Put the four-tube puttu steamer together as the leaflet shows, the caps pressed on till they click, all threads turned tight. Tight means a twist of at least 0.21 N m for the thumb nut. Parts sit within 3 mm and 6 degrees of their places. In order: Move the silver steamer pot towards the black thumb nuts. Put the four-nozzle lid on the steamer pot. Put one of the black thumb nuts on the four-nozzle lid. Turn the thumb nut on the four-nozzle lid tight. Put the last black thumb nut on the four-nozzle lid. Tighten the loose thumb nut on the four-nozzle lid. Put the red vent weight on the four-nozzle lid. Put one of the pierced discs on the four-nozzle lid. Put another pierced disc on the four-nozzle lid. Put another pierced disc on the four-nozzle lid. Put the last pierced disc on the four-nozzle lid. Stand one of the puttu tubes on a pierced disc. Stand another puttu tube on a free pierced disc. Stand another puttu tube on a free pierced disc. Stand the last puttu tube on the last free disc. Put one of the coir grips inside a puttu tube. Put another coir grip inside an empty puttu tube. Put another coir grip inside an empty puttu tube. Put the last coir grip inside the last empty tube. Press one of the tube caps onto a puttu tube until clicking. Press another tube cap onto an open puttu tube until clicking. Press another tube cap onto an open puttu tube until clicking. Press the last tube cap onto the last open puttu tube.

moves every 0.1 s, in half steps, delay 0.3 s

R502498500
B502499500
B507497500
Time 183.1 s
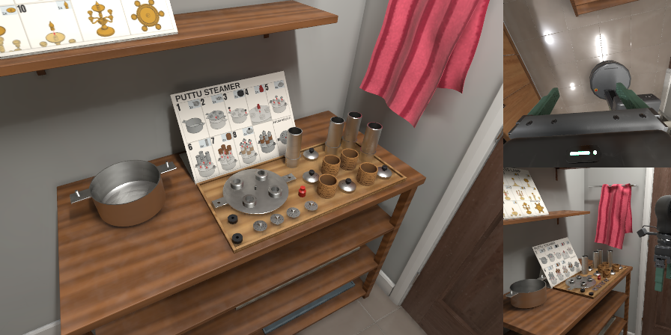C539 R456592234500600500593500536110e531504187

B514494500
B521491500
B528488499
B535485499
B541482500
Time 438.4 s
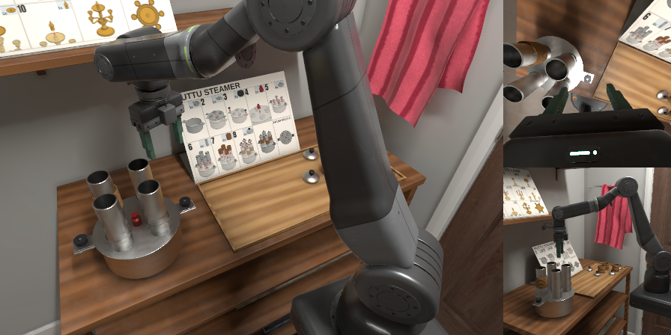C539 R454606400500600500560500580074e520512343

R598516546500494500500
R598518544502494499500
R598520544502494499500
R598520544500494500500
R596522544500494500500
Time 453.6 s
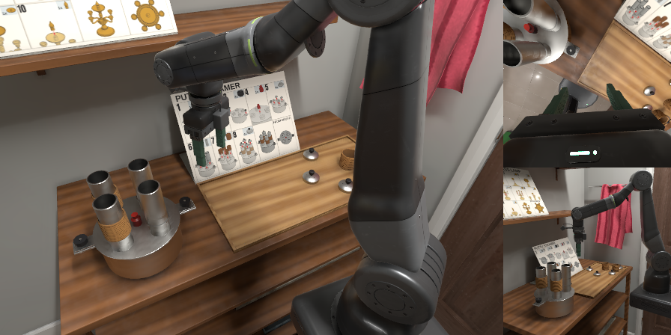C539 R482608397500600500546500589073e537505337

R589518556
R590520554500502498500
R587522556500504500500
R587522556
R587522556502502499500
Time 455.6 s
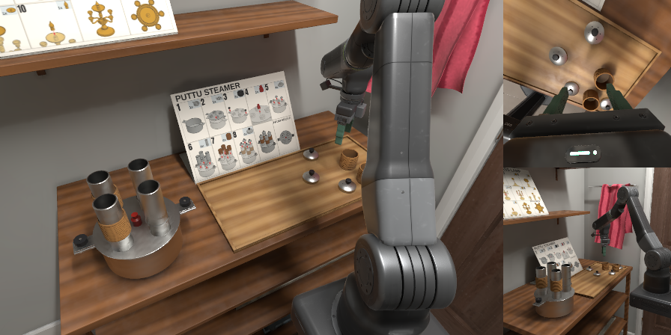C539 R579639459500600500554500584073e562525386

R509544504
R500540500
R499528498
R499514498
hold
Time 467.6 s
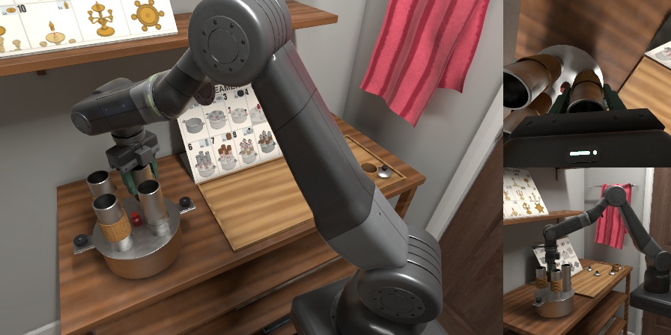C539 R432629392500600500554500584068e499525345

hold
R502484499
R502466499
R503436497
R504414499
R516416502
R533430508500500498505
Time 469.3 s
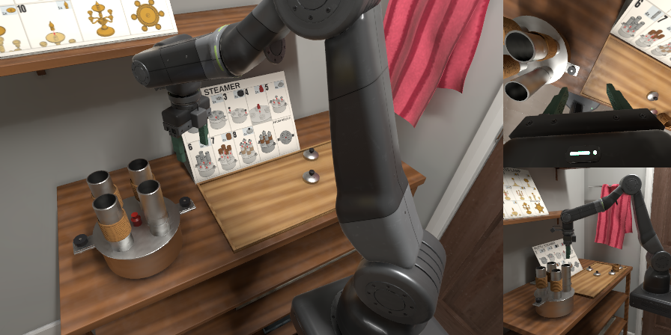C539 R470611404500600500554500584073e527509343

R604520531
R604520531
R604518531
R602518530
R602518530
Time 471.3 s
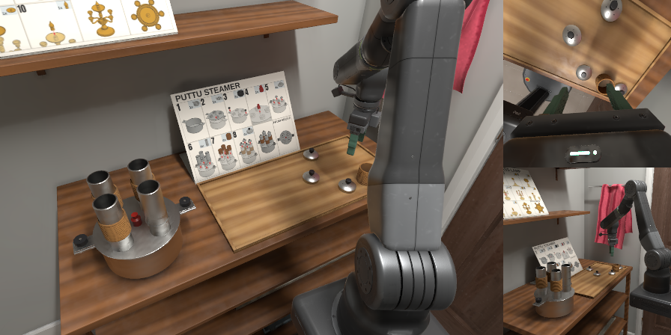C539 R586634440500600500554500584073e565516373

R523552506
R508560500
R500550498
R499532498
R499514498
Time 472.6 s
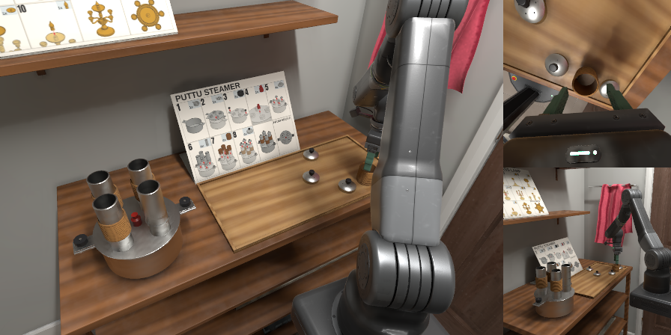C539 R596652444500600500554500584073e571525386

hold
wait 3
R499510496
R499524494
R499532496
R499536496
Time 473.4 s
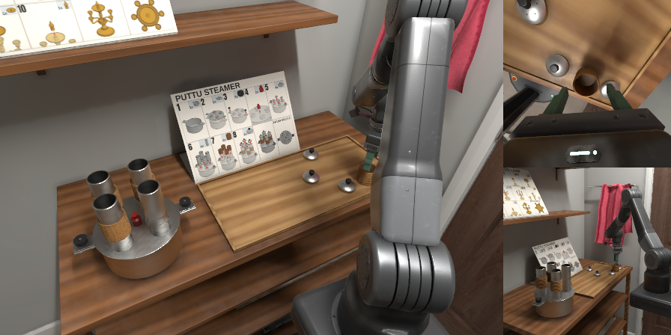C539 R595653443500600500554500584073e571526386

R499532496
R499520498
R499508498
R499502498
hold
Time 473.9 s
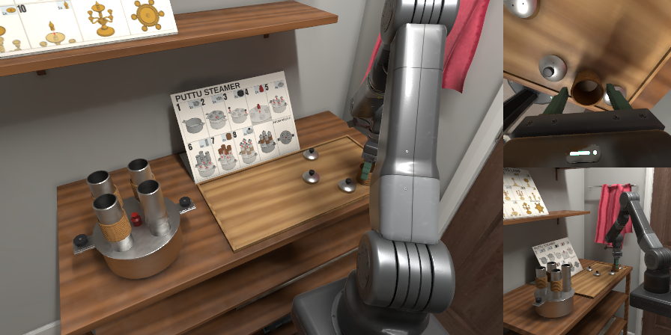C539 R595662443500600500554500584073e571530391

R500498498500500500471
hold
R499498498
hold
hold
hold
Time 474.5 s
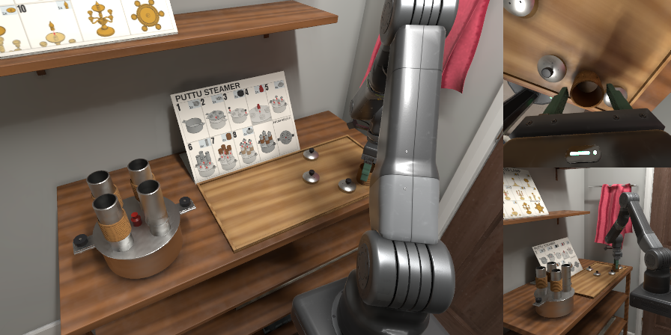C539 R596662443500600500554500584068e571530391

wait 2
R499484498
R497468497
R482450490
R465438481
R443434472
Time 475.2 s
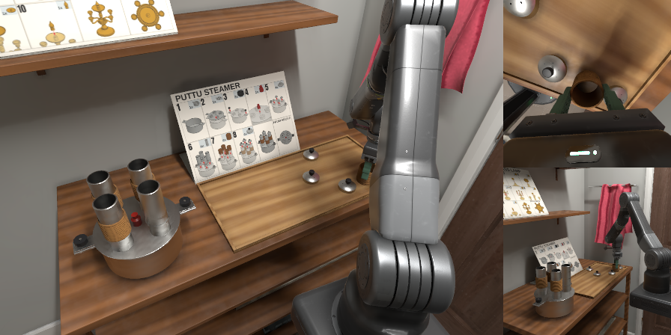C539 R595660443500600500554500584057e571528389

R426438464
R418446458
R414452457
R410458456
R408462455
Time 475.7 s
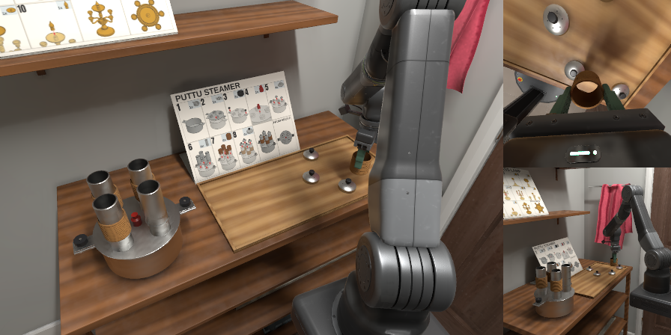C539 R581644436501600500554499584057e561517374

R408464455
R408466455
R408466453
R408466453
R408466455
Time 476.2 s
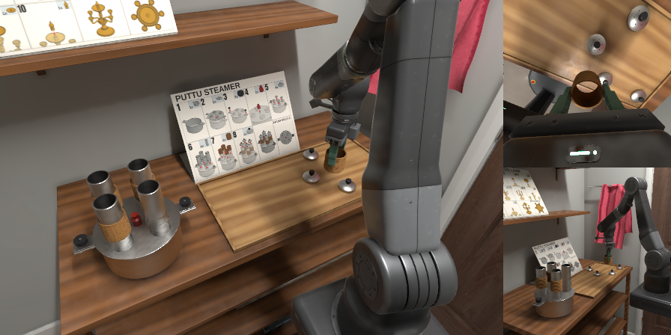C539 R554633423501600501554499584057e552509357

R406468455
R406468455
R408466455
R407466457
R407466457
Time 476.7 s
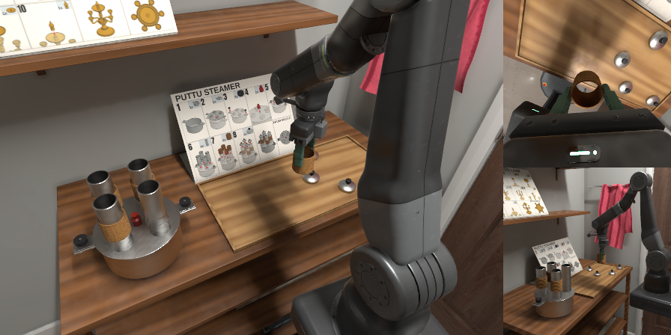C539 R528623411501600501554499584057e547505343

R407466457
R407466457
R408466455
R408466455
R405468457
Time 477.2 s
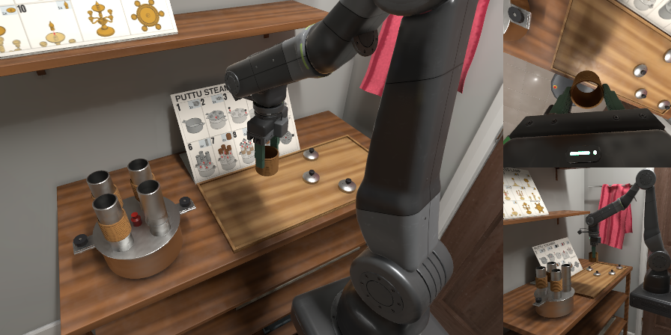C539 R503614399501600501554499584057e544503335

R405468457
R407466457
R407466457
R407468457
R407470457
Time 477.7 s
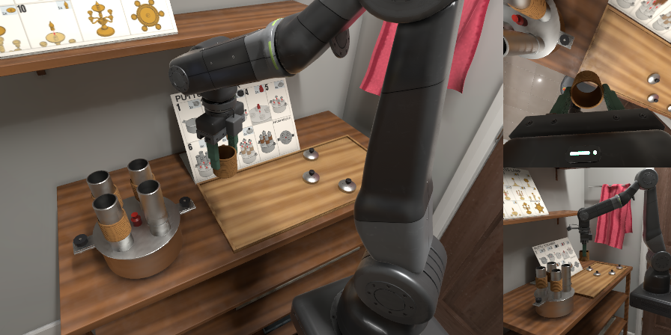C539 R477605387501600501554499584057e538504331

R411474458
R419476460
R432484467
R448492475
R469502484
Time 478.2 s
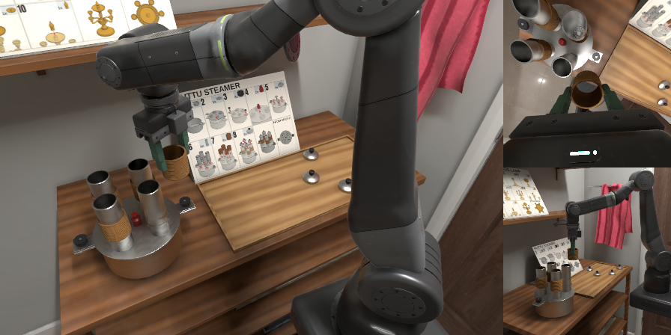C539 R454598376501600501554499584057e526507330

R485510492
R497518497
R502522499
R502514499
hold
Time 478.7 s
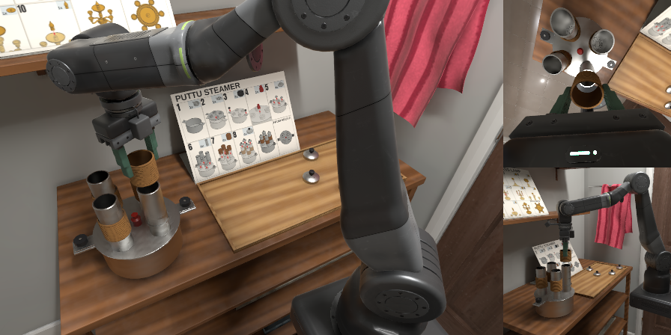C539 R443599371500600500554500584057e520509330

hold
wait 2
R504498501
R506498501
hold
hold
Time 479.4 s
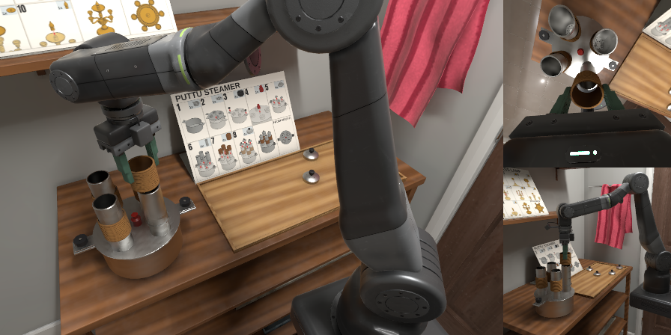C539 R443601371500600500554500584057e520510330

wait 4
R504504501
R504510501
R504514501
R502516500
R502516500
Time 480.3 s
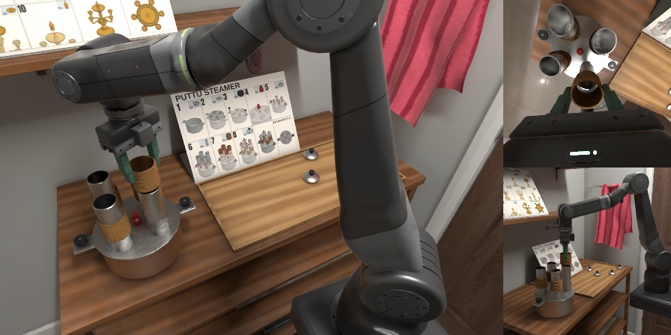C539 R444603372500600500554500584057e520510331

R502516500
R502524499
R502538499
R502560499
R502576500
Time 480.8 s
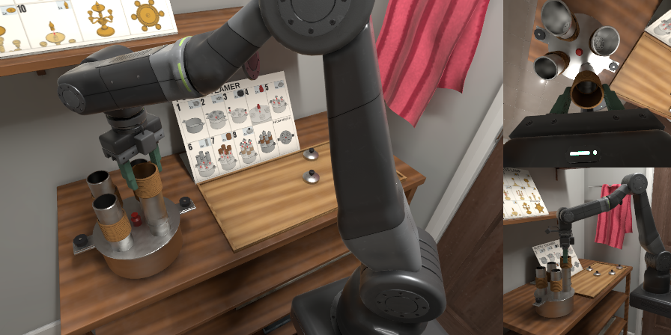C539 R444609372500600500554500584057e518511331

R504574501
R504562501
R502540499
R502520499
hold
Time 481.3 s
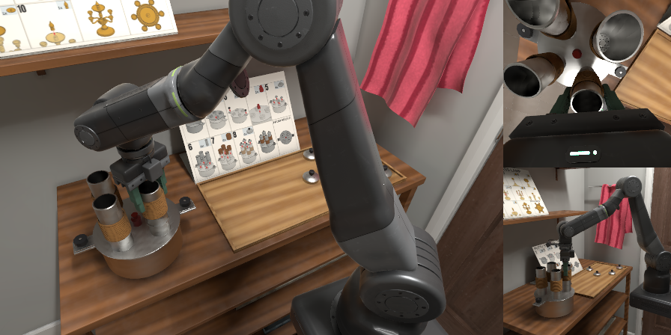C539 R444627372500600500554500584057e510515334

hold
R502502500
hold
R502498500
hold
hold
hold
R502498499500500500511
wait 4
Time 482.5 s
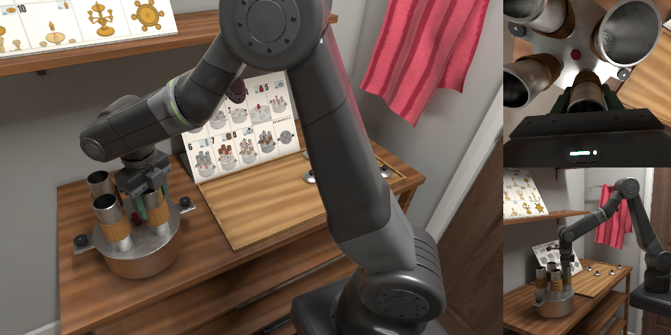C539 R444629372500600500554500584057e509516334

hold
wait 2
R502486500
R502470500
R502442499
R506420499
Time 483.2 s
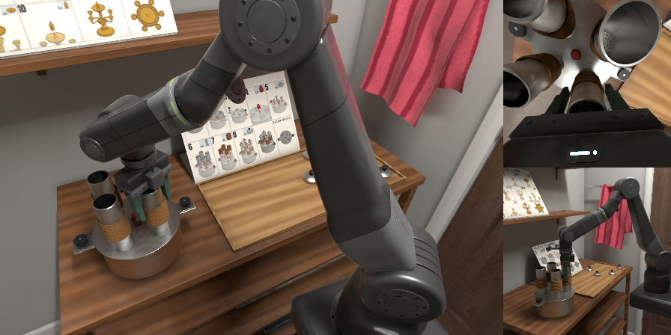C539 R444628372500600500554500584068e509515334

R513414505
R525426516500500500464
R549450534
R573472548
R585492557
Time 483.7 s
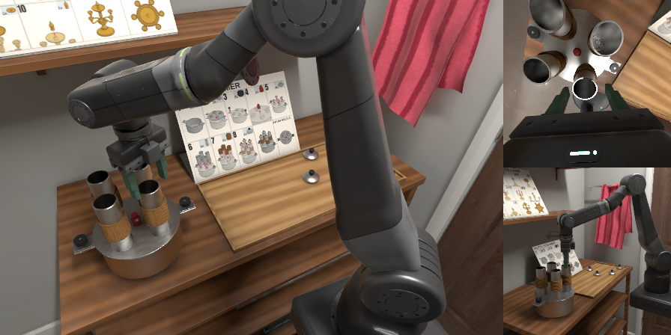C539 R448607375500600500554500584068e519510332

R588504560
R588512560
R589514558
R589518558
R589522558
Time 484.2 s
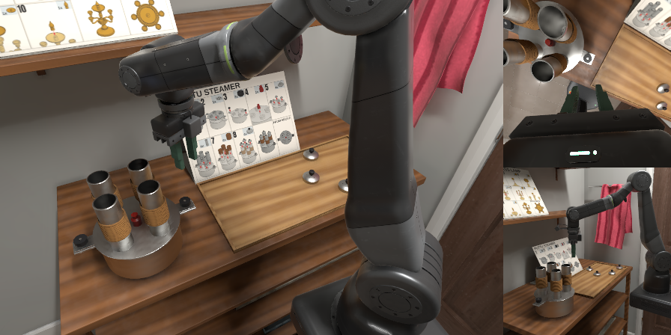C539 R468607389500600500554500584032e531506335

R587526558
R585528557
R585530557
R585532557
R583536557
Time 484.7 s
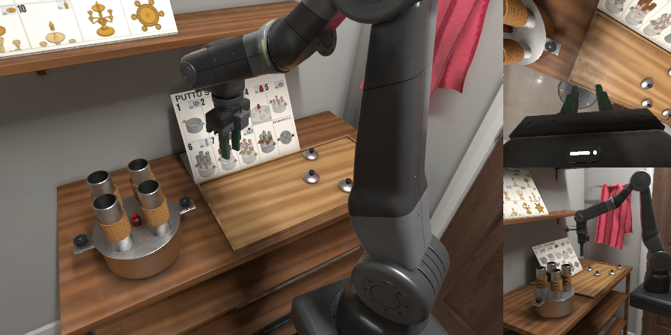C539 R494614407500600500554500584032e537506340

R581538556
R582542554
R582544554
R580546554
R578548552
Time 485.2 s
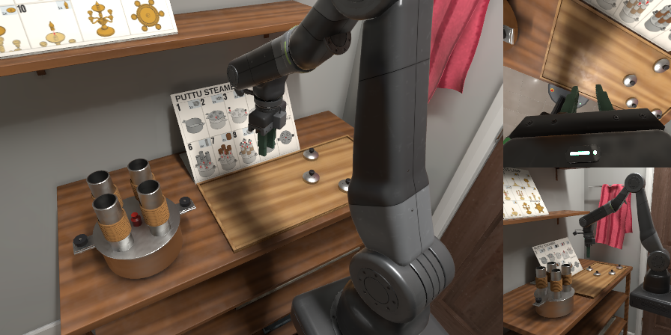C539 R517625422500600500554500584032e539508352

R576550551
R576550553
R572552550
R567552545
R555548536
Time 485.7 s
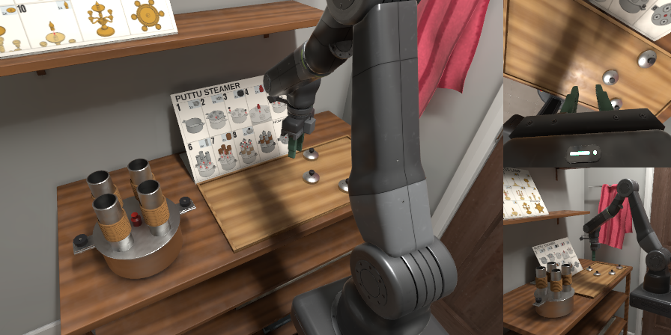C539 R539639437500600500554500584032e543515369

R541546526
R523548514
R511550505
R504540501
R500530498
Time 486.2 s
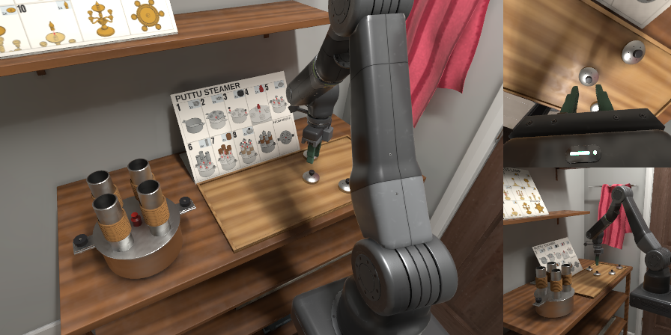C539 R550652445500600500554500584032e547524383

R499514498
hold
R500498498
hold
hold
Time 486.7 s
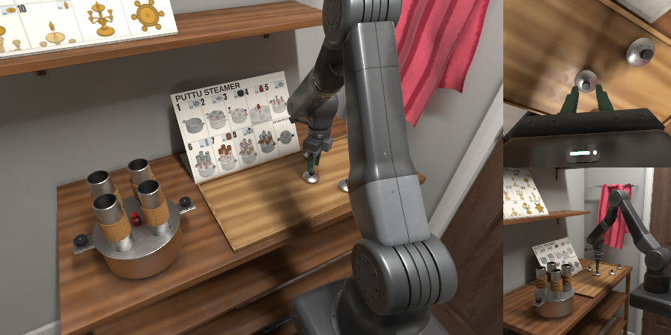C539 R550659445500600500554500584032e546528387

hold
R499500498
R497500497
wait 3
R500498498
hold
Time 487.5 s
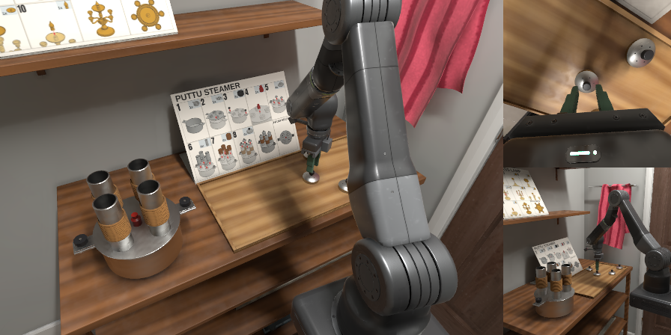C539 R550659445500600500554500584032e546528387

hold
R500506498
R501514496
R501520496
R500522498
R500520498
R499514498
hold
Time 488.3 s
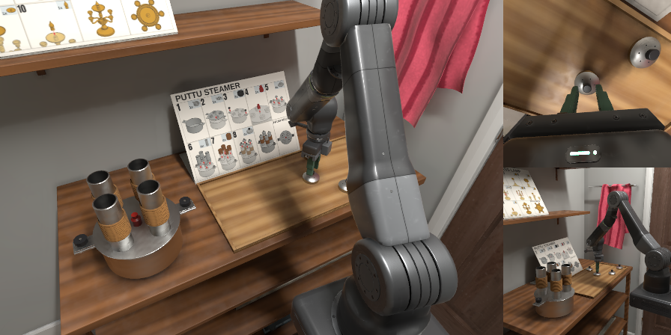C539 R550663445500600500554500584032e545530390

R500500498
R500498498500500500474
hold
hold
hold
hold
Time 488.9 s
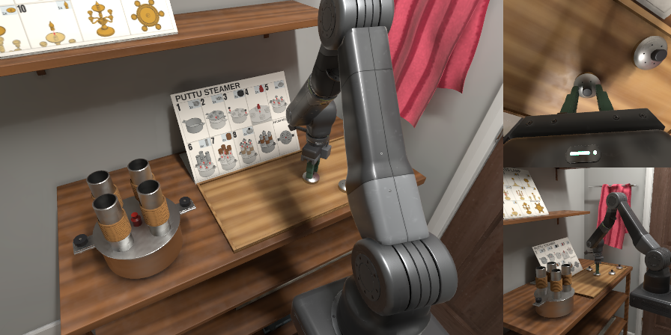C539 R550665445500600500554500584032e545531391

hold
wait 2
R500486498
R497468497
R484444490
R467426482
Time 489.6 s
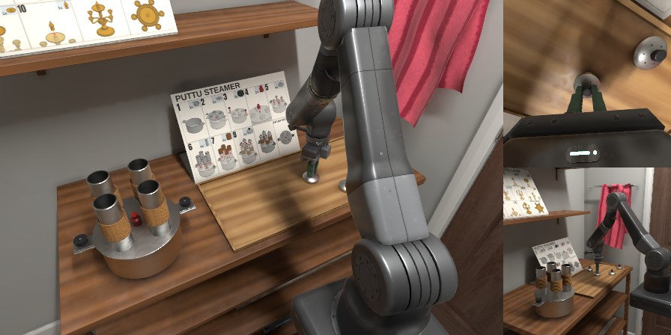C539 R550664445500600500554500584016e545530390

R449420473
R436424466
R427430462500502502500
R423434461500504502500
R421438462
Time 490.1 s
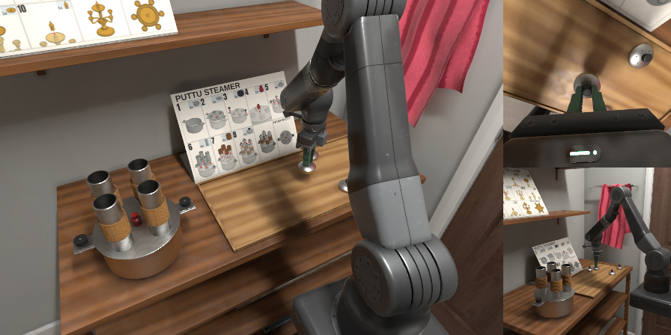C539 R541647441500600500554500584016e542519376

R419440460500504500500
R417444460500504500500
R417446460500504502500
R418448458498504501500
R416450457498504501500
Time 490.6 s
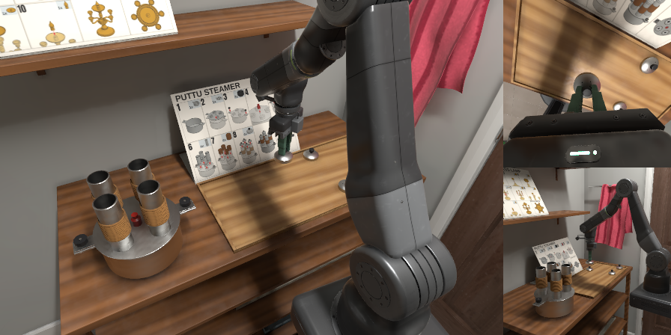C539 R519630430500600501557499582016e537512359

R414452457500504500500
R414454457500504500500
R412456456500504502500
R412460456500504502500
R412462456500504502500
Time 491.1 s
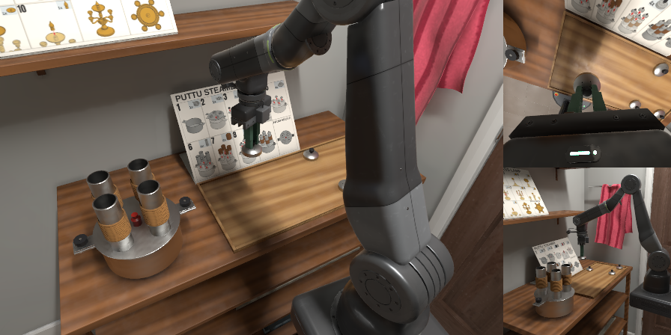C539 R493615418501600500561499580016e533509349

R410464456500504502500
R410468456500504500500
R408472453498504500500
R408476453
R408480455500504502500
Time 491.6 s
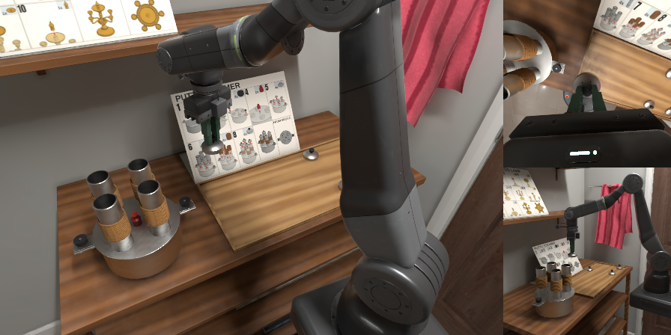C539 R470606407500600501564500577016e526510343

R406484455
R406484453500504502500
R406486453
R408488453500502502500
R414492457500502500500
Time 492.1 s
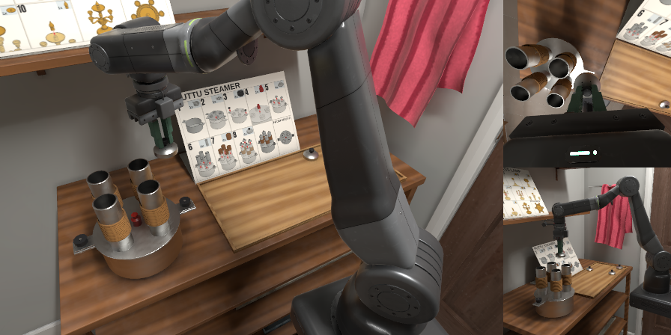C539 R441600393500600500567500575016e513515341

R421494461500502500500
R434498466
R451502474
R471508485
R485512492
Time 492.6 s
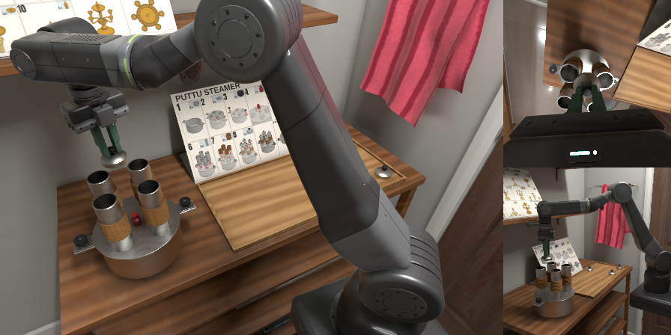C539 R419598383501600500568500573016e498523339

R497518495
R502520499
R504514499
hold
hold
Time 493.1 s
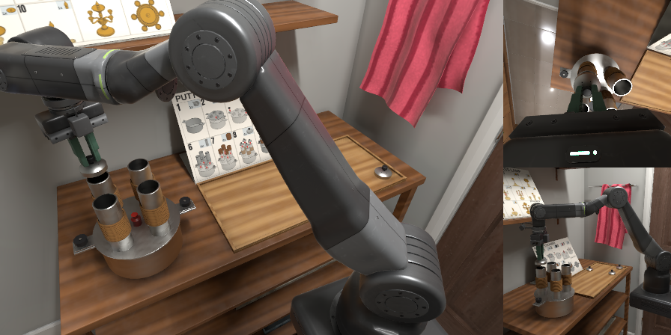C539 R413603380500600500568500573016e494526338

hold
hold
hold
R504496499
hold
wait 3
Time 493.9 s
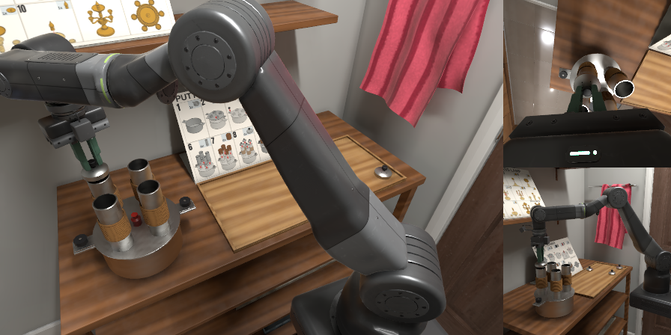C539 R413603380500600500568500573016e494526338

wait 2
R502506500
R501512502
R502516500
R502516499
R502514499
R502514499
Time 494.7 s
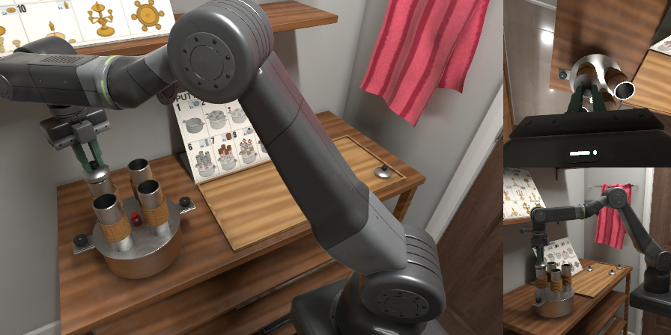C539 R413606380500600500568500573016e493527339

R502514499
R502512499
R502518499
R502522500
R502524500
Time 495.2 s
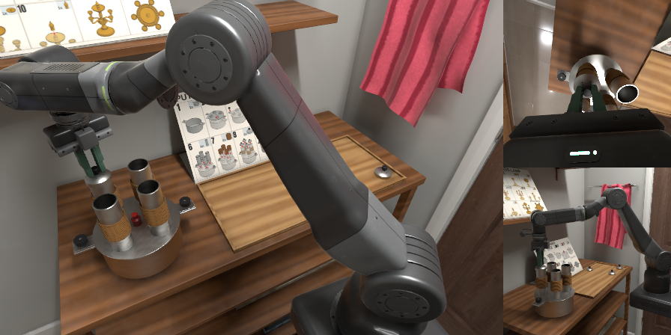C539 R413609380500600500568500573016e493527339

R502524500
hold
R502522500
R502518500
R502512500
R502508500
R502504500
hold
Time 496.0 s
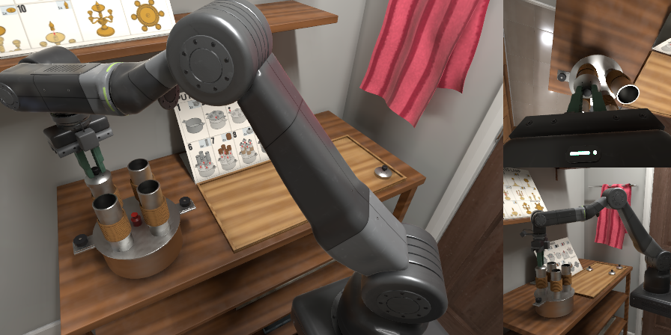C539 R413609380500600500568500573016e493528339

hold
R504498501
hold
hold
R502498499
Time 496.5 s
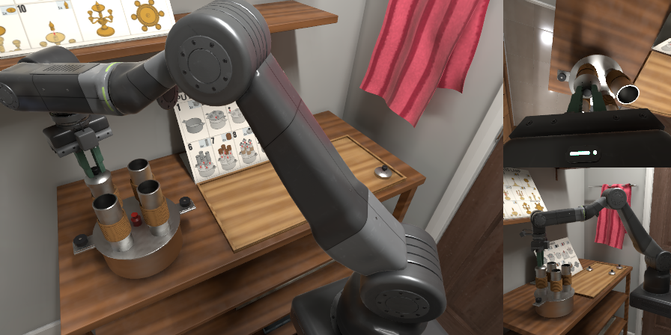C539 R413609380500600500568500573016e493528339

R502498499500500500511
hold
hold
hold
hold
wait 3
